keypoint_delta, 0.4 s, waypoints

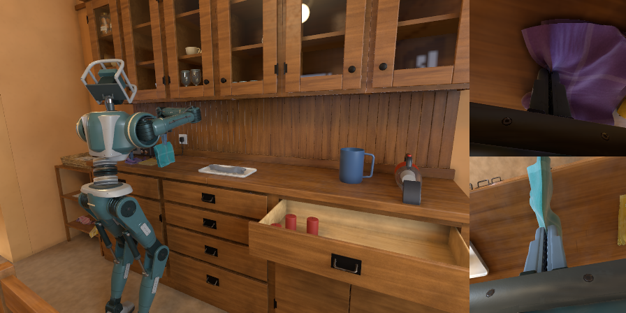R -476 235 1693, -1 100 0, -87 -1 49, 3. L -827 399 1975, 2 100 0, 87 -2 -50, 2. Base. Camera 599, -1 20 98, 100 3 0

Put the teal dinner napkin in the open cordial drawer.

R500500500496500502504500498 L512347457493501503500500499 B500500500
